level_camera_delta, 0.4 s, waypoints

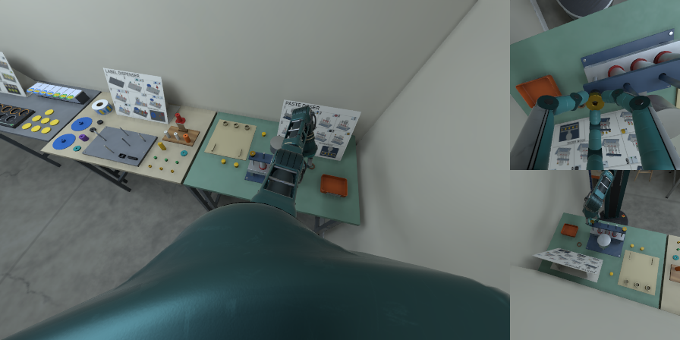R 217 699 437, 0 100 0, -50 0 87, 23, tips 0 -20 151, 18 10 151, -17 10 152. Base. Camera 902, 0 87 49, 100 0 0

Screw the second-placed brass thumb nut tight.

R499500500500483500505t500498500i502502500m498501500 B500500500
